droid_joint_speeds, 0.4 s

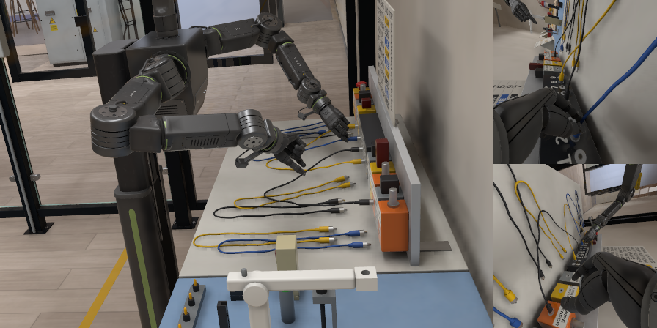R joints 108 102 -120 123 -62 38 79, 420 -329 171, 64 2 -76, 0 100 3, 20, tips 13 17 105, 13 62 106, 5 37 62, -8 34 55, -18 32 50. L joints 95 48 -131 106 -6 -12 44, 548 148 65, 64 4 -77, -9 100 -3, 0, tips 13 -31 106, 17 -45 106, 6 -38 53, -9 -36 47, -19 -35 43. Torso joints 783. Base. Camera 476 -1630 721, -13 92 -38, 99 10 -10

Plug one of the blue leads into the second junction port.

[0.00, 0.01, 0.01, 0.01, -0.01, 0.00, 0.00, 0.76, 0.000, 0.000, 0.000, 0.000, 0.000, 0.000, 0.000, 0.000, 0.000, 0.000, 0.000, 0.000, 0.000, 0.000, 0.000, 0.01, 0.02, 0.00, -0.01, -0.01, 0.09, -0.03, 1.00, 0.000, 0.004, 0.002, 0.000, -0.006, 0.003, 0.000, -0.001, -0.002, 0.000, 0.000, 0.000, 0.000, 0.000, 0.000, 0.000, 0.000, 0.000, 0.000]
